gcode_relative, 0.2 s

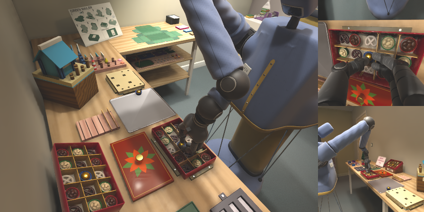R 569 173 54, 6 -27 -96, -22 94 -27, 5, tips 0 -15 176, 15 12 177, -15 12 177. Base. Camera 855 598 674, -26 -71 -65, -95 31 5

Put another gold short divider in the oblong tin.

G91 G1 X1.1 Y-1.0 Z12.4 A0.2 B0.1 C0.5 S10.7
